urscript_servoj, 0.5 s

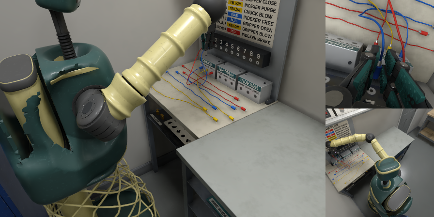R joints 123 1 60 72 -49 -77 56, 799 182 1079, 0 -1 -100, -2 100 -1, 12. Torso joints 578. Base. Camera -24 -911 1585, 35 75 -56, 88 -47 -9
servoj([2.1465, 0.0174, 1.0479, 1.2558, -0.8560, -1.3497, 0.9796])
rq_move(227)
set_torso([0.578])
set_base([0.000, 0.000, 0.0000])

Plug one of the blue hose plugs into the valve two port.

servoj([2.1284, 0.0034, 1.0443, 1.2037, -0.8490, -1.3608, 0.9506])
rq_move(254)
set_base([0.000, 0.000, 0.0003])
